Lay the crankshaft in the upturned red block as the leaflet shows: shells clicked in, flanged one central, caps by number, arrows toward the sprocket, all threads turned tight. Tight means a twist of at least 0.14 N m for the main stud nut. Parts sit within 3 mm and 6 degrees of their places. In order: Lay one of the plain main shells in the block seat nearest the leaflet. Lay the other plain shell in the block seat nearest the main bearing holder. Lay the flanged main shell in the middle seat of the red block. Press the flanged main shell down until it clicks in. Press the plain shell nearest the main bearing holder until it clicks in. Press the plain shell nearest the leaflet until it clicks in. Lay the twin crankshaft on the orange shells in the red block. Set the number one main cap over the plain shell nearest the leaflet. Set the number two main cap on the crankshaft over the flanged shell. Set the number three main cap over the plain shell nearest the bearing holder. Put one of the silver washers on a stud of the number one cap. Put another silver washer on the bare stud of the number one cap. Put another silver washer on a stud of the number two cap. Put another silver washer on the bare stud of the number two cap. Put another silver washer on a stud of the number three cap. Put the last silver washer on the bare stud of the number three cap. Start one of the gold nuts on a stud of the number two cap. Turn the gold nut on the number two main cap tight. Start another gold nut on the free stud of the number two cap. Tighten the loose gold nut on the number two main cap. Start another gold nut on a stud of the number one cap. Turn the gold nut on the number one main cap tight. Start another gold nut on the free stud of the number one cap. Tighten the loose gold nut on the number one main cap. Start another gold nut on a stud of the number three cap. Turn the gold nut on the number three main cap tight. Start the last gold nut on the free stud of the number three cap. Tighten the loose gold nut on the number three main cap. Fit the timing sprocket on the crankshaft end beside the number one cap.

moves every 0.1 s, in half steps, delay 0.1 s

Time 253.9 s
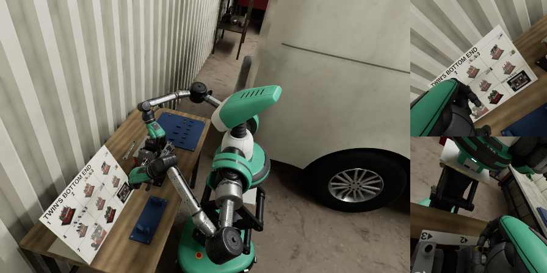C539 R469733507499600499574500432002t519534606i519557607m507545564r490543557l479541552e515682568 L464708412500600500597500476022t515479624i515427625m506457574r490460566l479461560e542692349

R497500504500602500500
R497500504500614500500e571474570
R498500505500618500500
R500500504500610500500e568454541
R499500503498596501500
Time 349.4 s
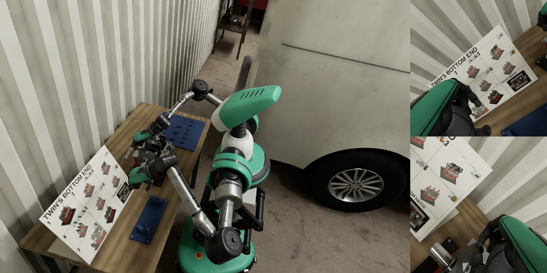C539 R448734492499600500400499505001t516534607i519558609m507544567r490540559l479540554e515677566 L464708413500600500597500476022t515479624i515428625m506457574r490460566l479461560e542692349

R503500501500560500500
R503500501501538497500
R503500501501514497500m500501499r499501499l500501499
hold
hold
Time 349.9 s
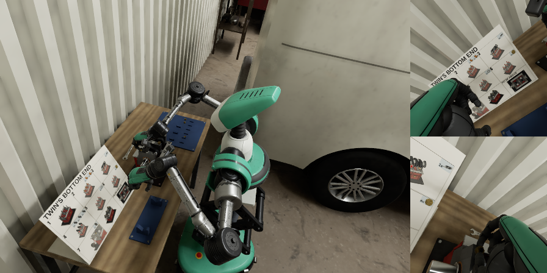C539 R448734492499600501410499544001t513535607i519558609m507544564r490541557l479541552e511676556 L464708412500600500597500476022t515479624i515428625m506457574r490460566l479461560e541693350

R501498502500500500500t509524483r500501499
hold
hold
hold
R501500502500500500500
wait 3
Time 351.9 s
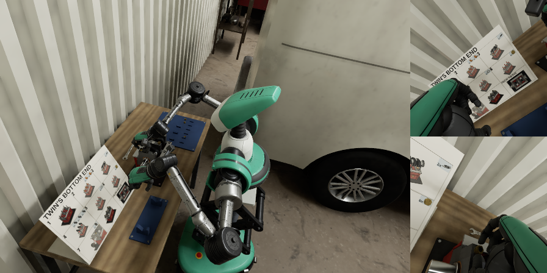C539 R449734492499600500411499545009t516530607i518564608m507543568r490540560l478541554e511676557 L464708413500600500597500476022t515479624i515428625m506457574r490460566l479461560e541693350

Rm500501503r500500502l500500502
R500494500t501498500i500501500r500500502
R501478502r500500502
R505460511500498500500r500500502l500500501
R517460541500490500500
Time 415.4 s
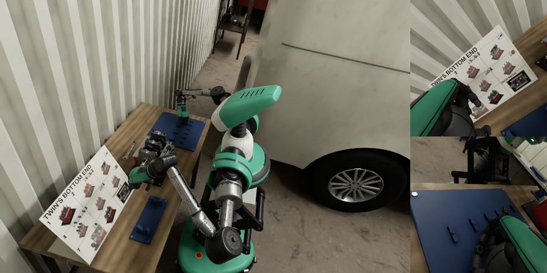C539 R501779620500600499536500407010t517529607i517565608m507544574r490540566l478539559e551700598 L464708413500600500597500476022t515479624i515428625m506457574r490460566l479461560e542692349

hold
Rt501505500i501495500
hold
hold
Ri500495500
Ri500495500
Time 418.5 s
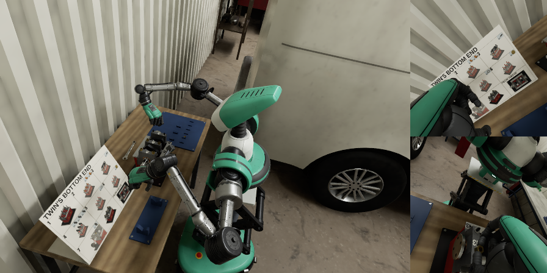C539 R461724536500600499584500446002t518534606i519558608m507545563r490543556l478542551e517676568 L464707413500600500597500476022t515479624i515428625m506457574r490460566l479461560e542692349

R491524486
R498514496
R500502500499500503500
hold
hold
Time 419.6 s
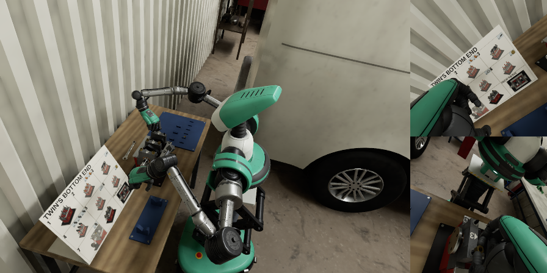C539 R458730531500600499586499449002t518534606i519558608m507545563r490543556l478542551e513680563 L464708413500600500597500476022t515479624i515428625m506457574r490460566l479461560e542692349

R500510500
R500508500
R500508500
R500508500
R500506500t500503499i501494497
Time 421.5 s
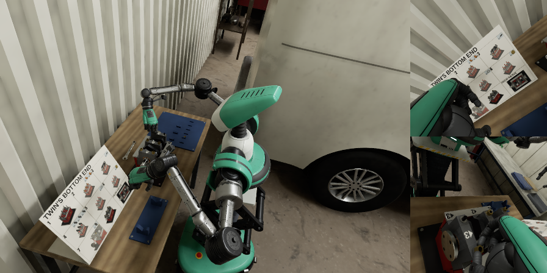C539 R458733531499600501533501406002t518534606i519558608m507545564r490542557l479541552e524679579 L464708413500600500597500476022t515479624i515428625m506457574r490460566l479461560e542692349

R498502505498614501500
R501502506498610501500e573454532
R500502504498598501500
R502500504498584501500
R502500504500578500500e523424474
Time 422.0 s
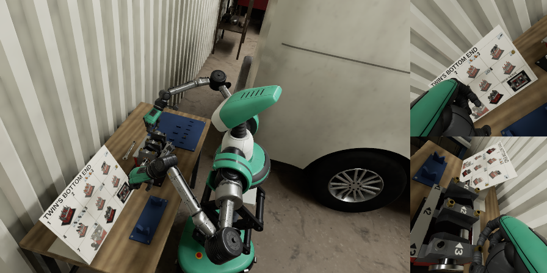C539 R457733532499600501436500423001t518535606i519557607m507545563r490543556l478542551e544669590 L464707412500600500597500476022t515479624i515428625m506457574r490460566l479461560e542692349

R502500504500574500500
R504500503500570500500e505434458
R504502503502566499500e494470474
R503502501501572497500e483498488
R504502500499588498500e464522495
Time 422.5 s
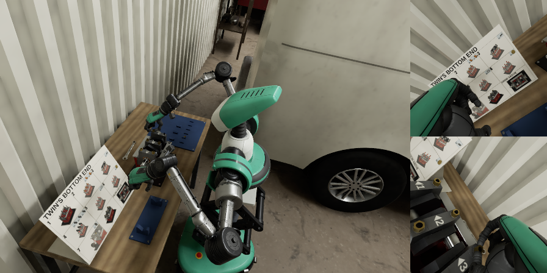C539 R457733532499600501402499480001t518535606i519557608m507545563r490543556l478542551e547653582 L464708412500600500597500476022t515479624i515428625m506457574r490460566l479461560e542692349

R504502498500602500500e443540492
R504502498502610499500
R504502498499616498500
R504502498499618498500
R503502496501618497500
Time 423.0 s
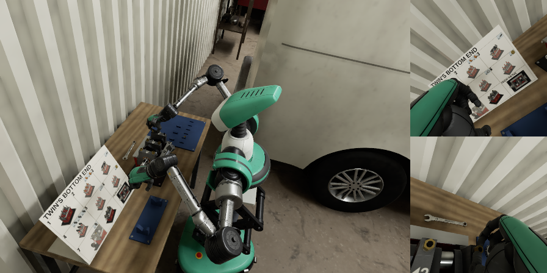C539 R458733532499600500420499560001t518534606i519557607m507545563r490543556l478542551e533656574 L464707413500600500597500476022t515479624i515428625m506457574r490460566l479461560e542692350

R503502496501618497500e434518421
R503502496499610498500e448516427
R501502497499570498500
hold
hold
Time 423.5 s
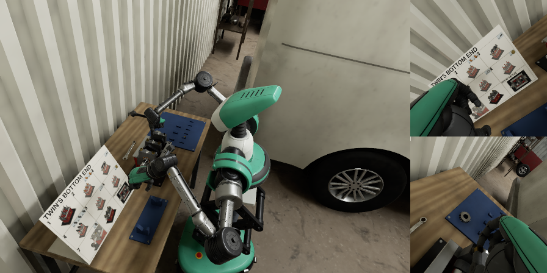C539 R459733531500600501514499599001t518534606i519557607m507545563r490543556l478542551e518659556 L464708412500600500597500476022t515479624i515428625m506457574r490460566l479461560e542692350

hold
R500500500t501512494i502487493
R498500501497496499500t500504498i500495498
R498500501498490501500t500499500i501500500
R501498502500486500500t500499500i501501500
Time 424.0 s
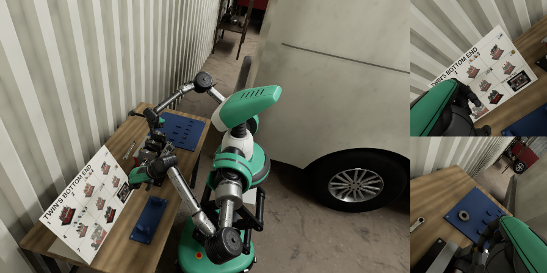C539 R459733531500600500514500599002t518534607i518557608m507545563r490543556l478542551e518659556 L464708413500600500597500476022t515479624i515428625m506457574r490460566l479461560e542692349

R501498502500472500500t500498500i500502500e513486509
R499498503499454498500t500498500i500503500
R499496503499424498500t500497500i500503499
R499492503500398500500t500497500e554484567
R501492502498386501500i500501500e568488578
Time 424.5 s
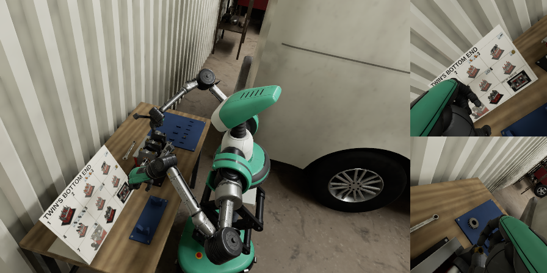C539 R458733532501600500475500597007t518531607i519561608m507545563r490543556l478542551e523656562 L464708412500600500597500476022t515479624i515428625m506457574r490460566l479461560e542692350

R501496502498382501500e572508588
R499500498500382500500t499501500i499501501m500499504r500499502l500499501e568544598
R497498499500384500500t499502500m500499506r500498506l501498505
R498500501498396501500i499501500m500500506r500499504l500498504
R498500501498406501500m499500506r500497504l501497504
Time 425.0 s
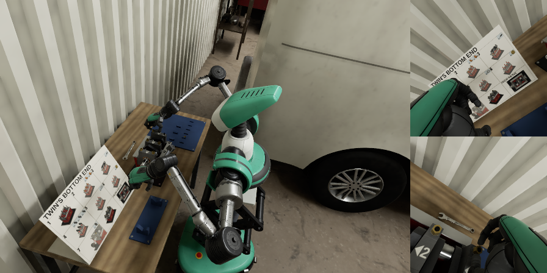C539 R458732532501600502403500523008t518530607i518562608m507544566r490542558l478541552e541662585 L464708413500600500597500476022t515479624i515428625m506457574r490460566l479461560e542692349

R500498500498412501500m499500506r500498504l500499504
R497498499498416501500
R497500499498416501500m500500502l500501503e495560518
R497500499497414499500m500500501r500500502l500500502
R498500501497412499500
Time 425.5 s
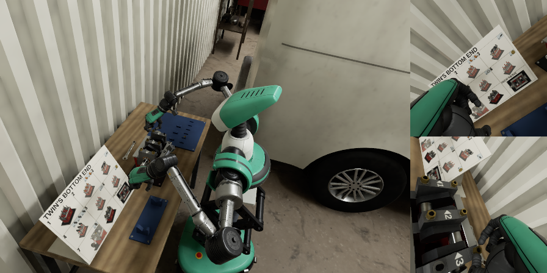C539 R458732532499600502413501450008t518531607i518563608m506544574r490539564l478539558e546675593 L464707413500600500597500476022t515479624i515428625m506457574r490460566l479461560e542692349

R499498498497410499500r500501501
R501500497499400498500
R500500496499388498500e421522449
R500504496499382498500
R500504496499382498500e413510419
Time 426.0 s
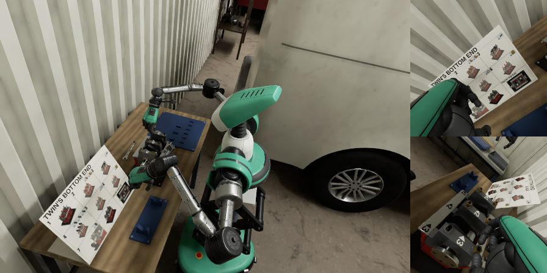C539 R458732532499600501495501400008t518531607i518563608m506543574r490540565l478539560e532685587 L464707413499600500597500476022t515479624i515428625m506457574r490460566l479461560e542692349

R503508496501382497500
R503506496501388497500e430500407
R504504498501428497500
R502500499502472499500
hold
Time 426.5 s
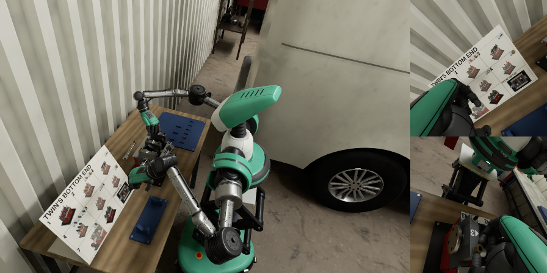C539 R458733531499600498580499440008t518531607i518563608m506543574r490540566l478539560e514686567 L464708412500600500597500476022t515479624i515428625m506457574r490460566l479461560e542692349

hold
hold
hold
R500498500502502499500t500505500i500495500
R501498502502504499500
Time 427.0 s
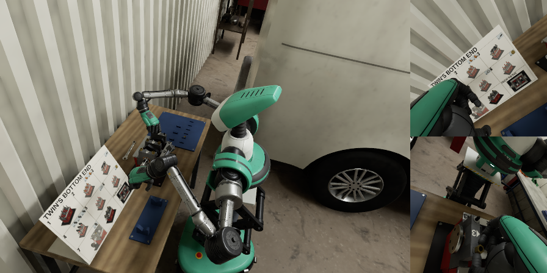C539 R458733531500600499581500442008t518531607i518563608m506543574r490540566l478539560e514686567 L464708413500600500597500476022t515479624i515428625m506457574r490460566l479461560e542692349

R501498502502508499500i501495500
R502498499500514500500t500498500i501495500
R502500499500528500500t501503497i501494497m500500499l501500499
R500500500500548500500t502511493i502489493m500500497r500500497l501500497
R499500503501578502500t503517490i503486490e545500563
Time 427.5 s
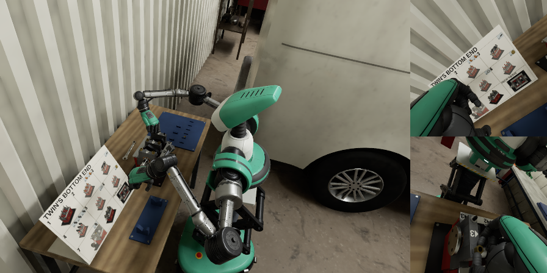C539 R458733531500600500576500435003t517533607i519558609m506543574r490540566l478539560e516686569 L464708413500600500597500476022t515479624i515428625m506457574r490460566l479461560e542692349

R497498504501602502500t502515491m500500497
R500496504498614501500t502516491i503485491m500500497r500500497l501500497e583490582
R500496504498618501500t502516492m500500497
R500496504499616503500m500500497r500500497e585474559
R500496504499612503500m500500497r499500497l500500498e575458542
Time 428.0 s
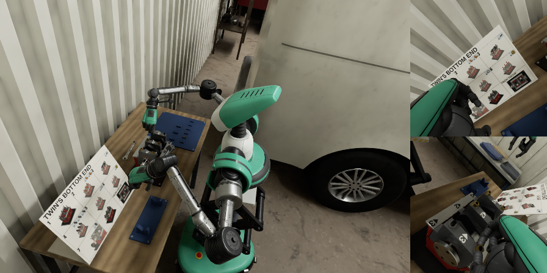C539 R457734532501600501489502401000t517535605i519557607m506544569r491540561l480539555e533685588 L464707413500600500597500476022t515479624i515428625m506457574r490460566l479461560e542692349

R501496502497602504500
R501496502499590503500m500500497r500501498l500501498
R501498502499582503500e523454498
R501498502501580502500e510462493
R503498501500580500500m500501498r499501499l500501499e496492495
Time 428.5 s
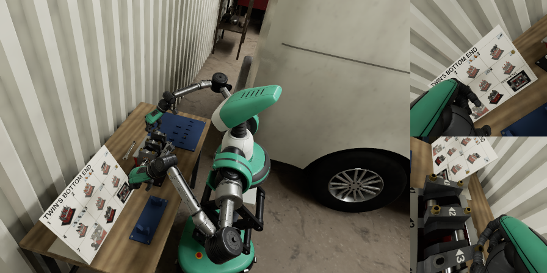C539 R458733532500600501418501442000t517535606i519557608m506544565r490540558l479540553e546674593 L464708413500600500597500476022t515479624i515428625m506457574r490460566l479461560e542692349

R503498501500584500500e480500490
R503498501500596500500
R502498499500608500500r500501499l500501499
R502498499503614501500
R502498499503616501500e422472424
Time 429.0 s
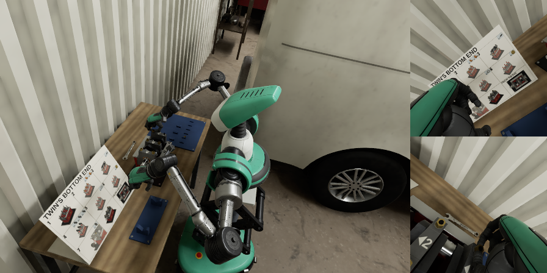C539 R458733532500600499405500531000t517535606i519557608m506545563r490541557l478541552e539670588 L464707413500600500597500476022t515479624i515428625m506457574r490460566l479461560e542692350

R502498499500618500500
R502498499500618500500e429492416
R502498499501618497500e437496415
R502498499501612497500e452490417
R500498500499570498500
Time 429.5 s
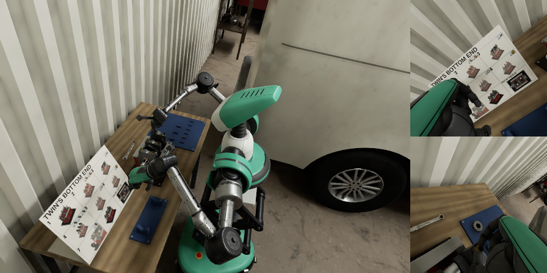C539 R459734532499600500484500599000t517535606i519557608m506545563r490542556l478542551e520666567 L464707413500600500597500476022t515479624i515428625m506457574r490460566l479461560e542692349

R500498500499526498500
hold
hold
R501498502499498498500t502512494i502488493r500501500
R501498502499496498500t501504498i501496498
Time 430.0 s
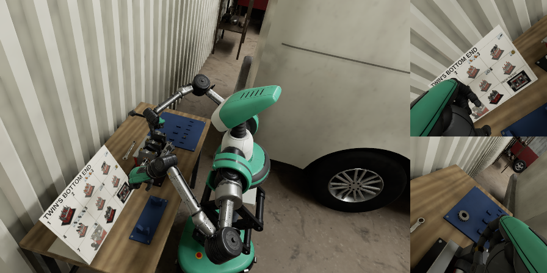C539 R459734531499600501516499599000t517535606i519557608m506545563r490542556l478542551e517666560 L464707413500600500597500476022t515479624i515428625m506457574r490460566l479461560e542692350

R499498503499492498500t500499500i499500500r500499500e505492502
R497498504497484499500t501499500i495502500r500499500
R498496501499464498500t501498500i498502500
R499496503499438498500t501498500i499502499
R499494503497412499500t501496499i499504499e545480554
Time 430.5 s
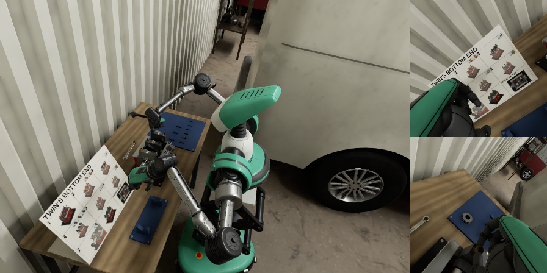C539 R459733531500600501501499600004t516533607i519559609m506545563r490542556l478542551e518664562 L464708412500600500597500476022t515479624i515428625m506457574r490460566l479461560e542692350

R501494502498394501500
R501494502500384500500t500497499i499502500
R500498500500382500500t500499500i500501500m500500501r500500501l500500501e572518583
R499498498499382498500t500502500i500501500m500499505r500500503l500498504
R499500498497384499500m500498507r500499503l500499503e573534570
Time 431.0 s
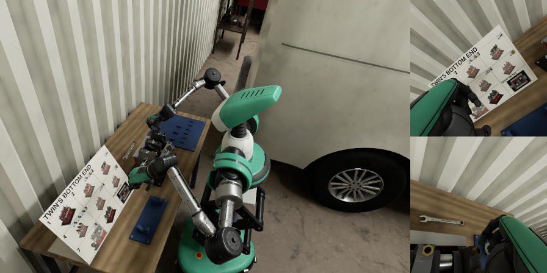C539 R458732532500600501418499557010t517528606i518562608m506545563r490542556l478542551e534663580 L464707413500600500597500476022t515479624i515428625m506457574r490460566l479461560e542692350

R498500501498394501500m500499507r500499507l501498505
R500500500498406501500m500500506r500499505l500500503
R499500498498412501500m500501504r500500504l500500503
R497500499497414499500m500500502r500500502l500500502
R497500499497416499500m500500502r500500502
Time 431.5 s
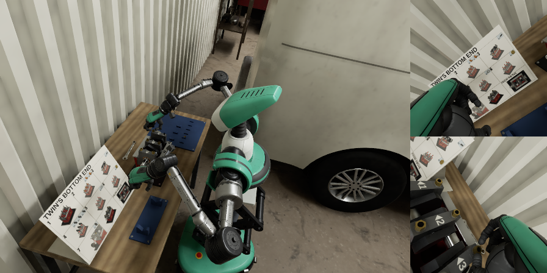C539 R458732532500600502406501465007t517531606i518563608m506543572r490540564l478540557e546673593 L464707413500600500597500476022t515479624i515428625m506457574r490460566l479461560e542692349

R497500499497414499500
R499500498497408499500l500500501
R498500496497402499500
R498500496497392499500e429524458
R500500496499384498500
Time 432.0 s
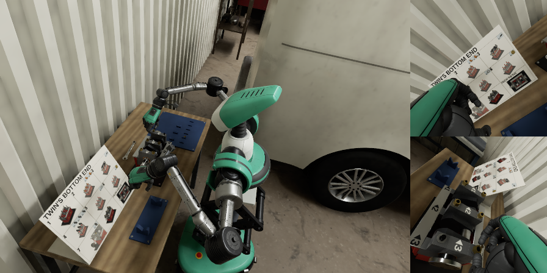C539 R457732532499600502465501406007t517531606i518563608m506543574r490540566l478540559e538683591 L464707413499600500597500476022t515479624i515428625m506457574r490460566l479461560e542692349

R502502495499382498500l501499501
R503506496501382497500e415508414
R503506496501382497500
R503504496501394497500
R503502496503438496500
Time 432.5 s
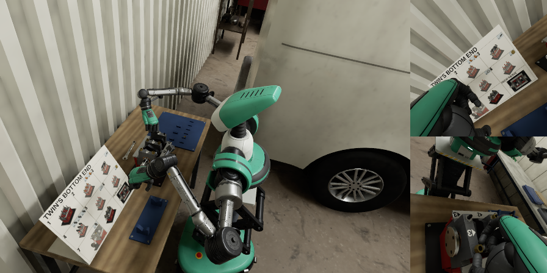C539 R458733531498600499567500426007t517531606i518563608m506543574r490540566l479539560e517687572 L464708413500600500597500476022t515479624i515428625m506457574r490460566l479461560e542692350

R502500499504478498500e490492478
hold
hold
R503500501500504500500t500503500i500497500
R503500501499506498500t500504500i500495500
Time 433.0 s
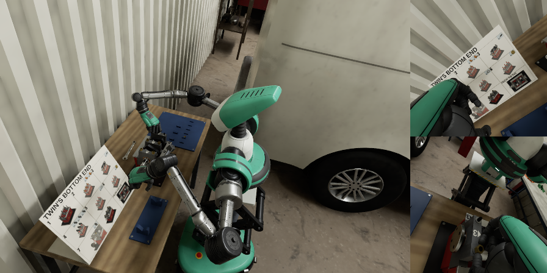C539 R458733531499600499586500448007t517531606i518563608m506543574r490540566l479539560e513686565 L464707413500600500597500476022t515479624i515428625m506457574r490460566l479461560e542692350

R501500502499508498500
R500500500500516500500t501498500i501495500
R500500500501536502500i501495500
R500500500500560500500t501504498i501495497m500500499r500500499l500500499
R499500503500588500500t501512494i502490493m500500497r500500497l500500497e549496567
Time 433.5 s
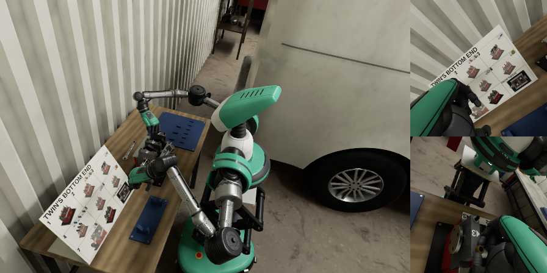C539 R458734531500600500576500435004t517532606i519558608m506543574r490540566l479539560e515687569 L464708413500600500597500476022t515479624i515428625m506457574r490460566l479461560e542692350

R497500504500608500500t502517491i503486490l501500497
R498498505499616503500t502515492m500500497r500500497e584492584
R500496504499618503500t502515493i503485492m500500497r500500497l501501497
R500496504499616503500m500500497e583480558
R500496504499610503500m500500497r500500497e572460539
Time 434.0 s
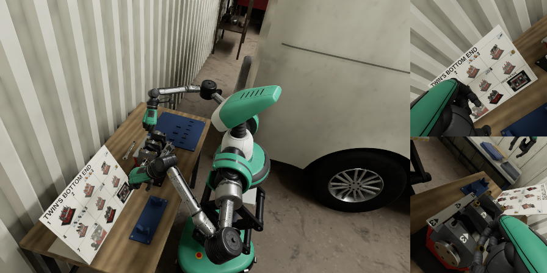C539 R458734532500600502490502401000t518535605i519557607m506543570r491540562l479539556e533685588 L464708413500600500597500476022t515479624i515428625m506457574r490460566l479461560e542692349

R500498504497598504500t502515492i503485491m500500497r500500497l500500498
R500498504497588504500e544458513
R502498504498584501500m500500497r499501498l500500498
R502498504500582500500
R501498502501580502500e495488494
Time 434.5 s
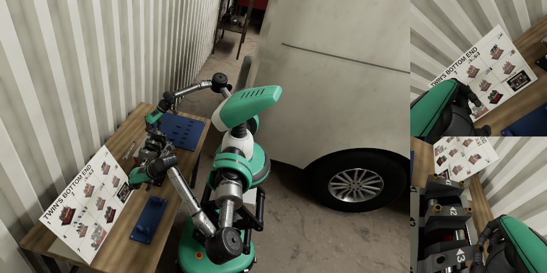C539 R458734532500600501420500441000t518535606i519557608m506543566r491540558l479540553e546675594 L464708412500600500597500476022t515479624i515428625m506457574r490460566l479461560e542692349

R503498501501582502500m500501498r500501499l500501499e479510492
R504500503500594500500
R503500501500606500500
R503498501501614502500m500501499r500501499l500501499
R503498501501616502500e421478427
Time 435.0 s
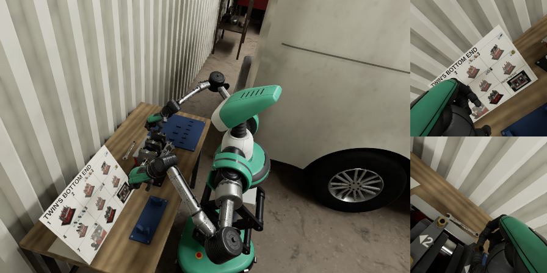C539 R458734532500600500402500519000t518535606i519557608m506544563r490542557l478541552e539672588 L464707413500600500597500476022t515479624i515428625m506457574r490460566l479461560e542692349

R503500501502618499500e424470414
R503498501502618499500
R503498501500618500500e440490415
R503500501499612498500e455478413
R503498501499574498500
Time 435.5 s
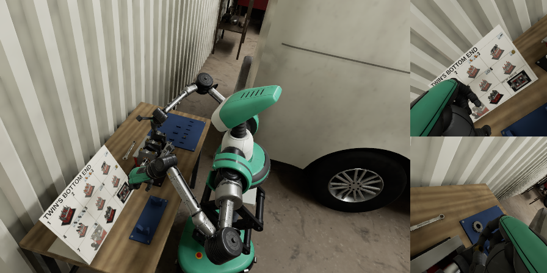C539 R459734532499600500483499599001t518535606i519556608m506545562r490542556l478542551e520667567 L464708412500600500597500476022t515479624i515428625m506457574r490460566l479461560e542692349

R501498502500528500500e491492476
hold
hold
R501500502500500500500
hold
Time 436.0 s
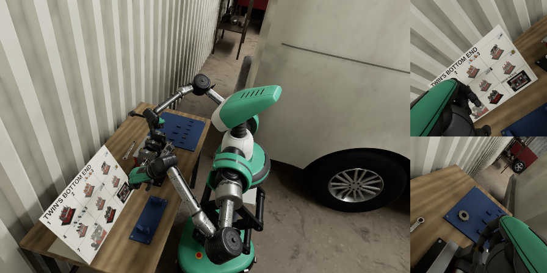C539 R459734531500600501516499599001t518535606i519556608m506545562r490542556l478542551e517665559 L464708412500600500597500476022t515479624i515428625m506457574r490460566l479461560e542692349

hold
hold
R501498502497498499500t501514492i502487492r500501500
R501498502497496499500t501507497i501494497
R501498502497492499500t500499500i500499500r500499500
R501496502498482501500t500499500i500501500r500499500
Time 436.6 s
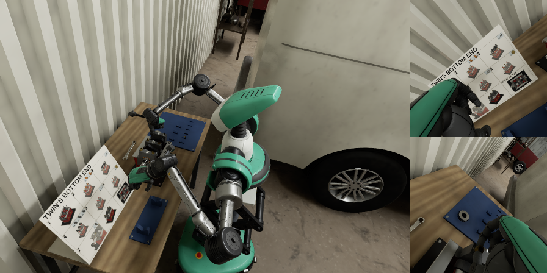C539 R459734531500600501514499599002t518534606i519557608m506545562r490543556l478542551e517665559 L464708413500600500597500476022t515479624i515428625m506457574r490460566l479461560e542692349

R501496502498452501500t500498499i500501499
R499494503499420498500t500498500i500502499
R499492503499400498500t500496501i500503499e551482562
R499492503498388501500t499497500i499504500e565486573
R500496500498384501500t499497499i499502500e572504583
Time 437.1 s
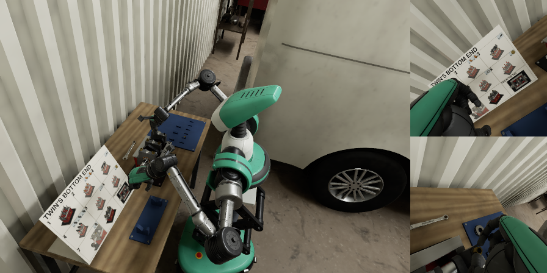C539 R458732532501600501452500587008t518530607i519560607m506545562r490542556l478542551e524662569 L464707413500600500597500476022t515479624i515428625m506457574r490460566l479461560e542692349

R500498500500382500500t499500499i499502500m500499504r500499502l500499501
R498500501500384500500t500502500m500499506r500499506l501498505e573534576
R498502501497388499500l500499504
R499500498497398499500m500500506r500499504l501498504e551536547
R497498499498410501500m500500506r500500502l500499504
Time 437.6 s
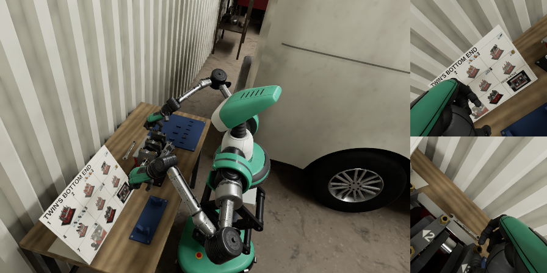C539 R458732532501600502400501509008t518530606i518563607m506544568r490541561l479540555e542668589 L464708413500600500597500476022t515479624i515428625m506457574r490460566l479461560e542692349

R497500499498416501500r500500502l500499504
R497500499496416500500r500500502
R497498499496416500500m500500501r500500502
R498500501497414499500m500500501r500500502
R499502498499406498500
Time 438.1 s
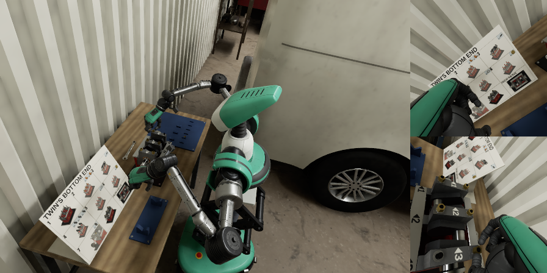C539 R458732532499600502426501433008t518531606i518563608m506544573r490540564l478539559e545677594 L464708413500600500597500476022t515479624i515428625m506457574r490460566l479461560e542692349

R498500496499400498500
R500500496497392499500e428522455
R501500497497386499500
R501502497499382498500
R502508495501382497500e415508410
